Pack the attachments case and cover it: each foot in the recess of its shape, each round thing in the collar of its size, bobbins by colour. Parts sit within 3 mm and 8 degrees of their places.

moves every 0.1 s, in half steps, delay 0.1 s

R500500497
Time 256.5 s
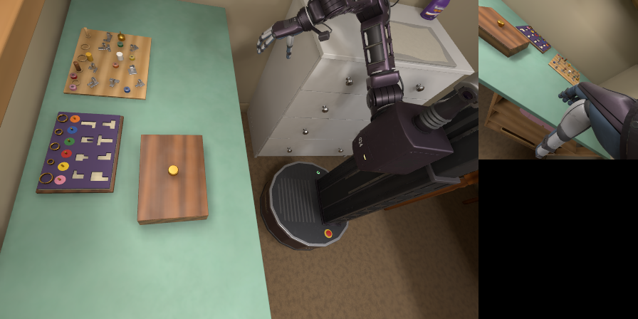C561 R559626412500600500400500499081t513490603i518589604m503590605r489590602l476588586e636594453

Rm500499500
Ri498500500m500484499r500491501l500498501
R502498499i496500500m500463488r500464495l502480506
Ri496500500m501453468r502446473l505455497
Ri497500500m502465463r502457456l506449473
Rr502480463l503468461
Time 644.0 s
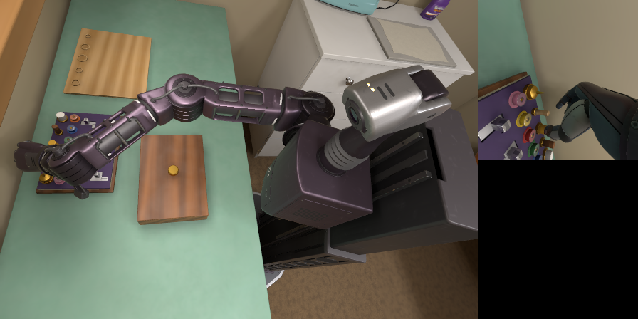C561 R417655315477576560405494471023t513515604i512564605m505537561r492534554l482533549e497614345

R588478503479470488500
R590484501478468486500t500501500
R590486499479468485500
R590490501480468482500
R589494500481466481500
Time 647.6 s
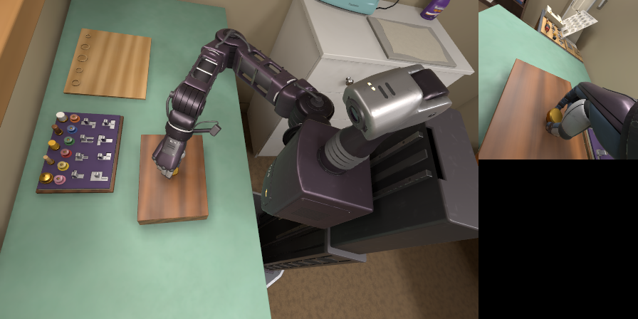C561 R493656314500600500463500407013t513521604i513556605m506537559r492534553l483533548e522621399

Rm500500497r500500498l500500498
R502498499m500500497r500500498l500500498
R502494499
R502486499m500500498r500500498l500500498
R500474497
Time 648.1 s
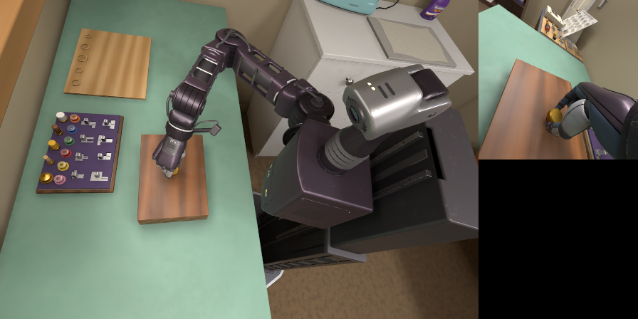C561 R493656314500600500463500407013t513521604i512556605m506537555r492533550l482533545e522620399

R500460497
R494444499m500501499r500501499l500501499
R487434502
R463440507500502500500
R439454512
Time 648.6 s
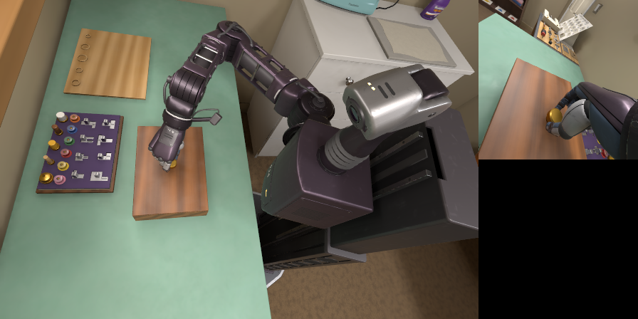C561 R491644315500600500463500407013t513521604i512556605m506538553r492534548l482534543e521615398

R423468516r500501499l500501500
R419478517
R416484517501502502500
R416486517
R417490518501502502500
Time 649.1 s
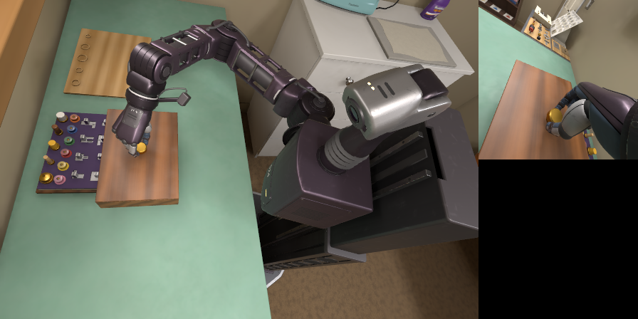C561 R471638319500600500462500408013t513521604i512556605m506538553r492535547l482535543e516612394

R417492518500502500500
R415494520500504500500
R414496518
R416498517
R414500518502502503500
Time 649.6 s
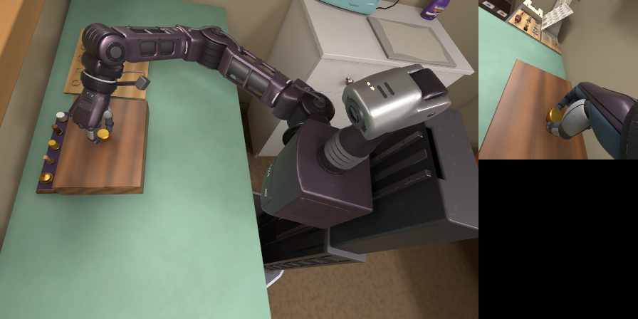C561 R450637325501600499460500408013t513521604i512556605m506538553r492535547l482535543e509612384

R414504518
R419510517e470458428
R438524513501502502500
R455534513
R478546504
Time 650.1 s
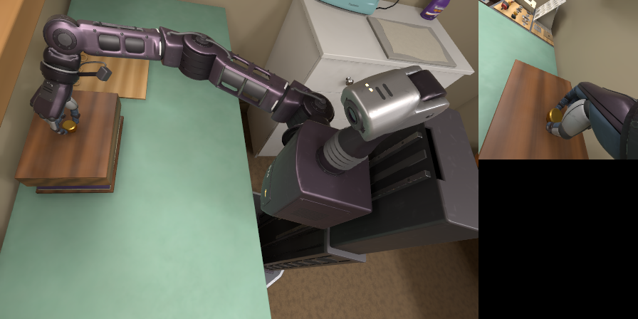C561 R431640329501600499459500409013t513521604i512556605m506538553r492535547l482535543e501606368

R493542500
R500530497
R502518499
hold
hold
